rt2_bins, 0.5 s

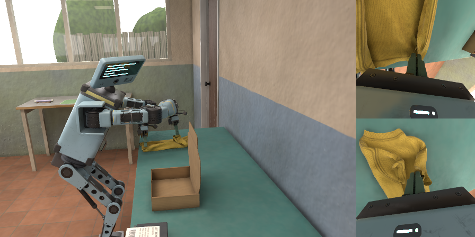R 556 6 82, 14 -38 -91, 6 -92 39, 2. L 334 -53 36, 6 -56 -83, 8 -82 56, 2. Base. Camera 400 -1762 693, 9 96 -27, 99 -10 -3

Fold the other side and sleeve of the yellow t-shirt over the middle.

0 126 152 102 107 133 141 250 126 136 120 99 125 128 246 128 128 128
